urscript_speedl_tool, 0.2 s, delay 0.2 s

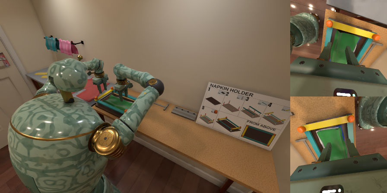R -152 535 761, 0 100 1, -50 1 -86, 45. L -328 536 861, 0 100 0, 50 -1 87, 43. Base. Camera 687, 0 57 82, 100 0 0

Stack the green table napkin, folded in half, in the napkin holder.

speedl(in_tool([0.038, 0.039, -0.042, 0.18, 0.00, 0.00]), a=5) # right
rq_move(64) # right
speedl(in_tool([0.020, -0.036, -0.042, -0.18, 0.00, 0.00]), a=5) # left
rq_move(66) # left
set_base([0.000, 0.000, 0.00])
